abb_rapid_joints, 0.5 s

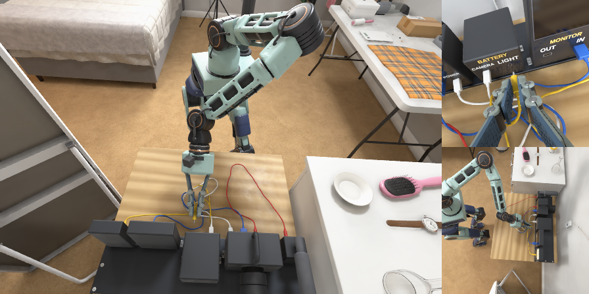R joints -18 64 -55 123 -35 -52 64, 555 -265 83, 67 -26 -69, -36 -93 1, 11. Torso joints 331. Camera 807 -303 735, -57 24 -79, 32 95 6
MoveAbsJ [-17.9,63.9,-55.4,123.4,-35.2,-51.9,64.3], vmax, fine, tool0;
g_MoveTo 10.6;
Set_torso [331.5];

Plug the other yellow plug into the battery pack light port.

MoveAbsJ [-15.7,67.1,-54.1,118.1,-35.0,-51.7,65.7], vmax, fine, tool0;
g_MoveTo 0.0;
